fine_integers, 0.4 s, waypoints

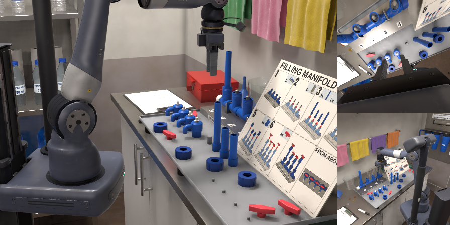R 427 269 260, 0 0 -100, 26 -97 0, 38. Base. Camera 473 -1126 580, -12 94 -31, 99 13 -1
42738,26855,26049,-31119,-4050,20,3814,0,0,0

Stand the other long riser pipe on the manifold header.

45408,14460,21711,-31196,-4198,30,3814,3,-1,0
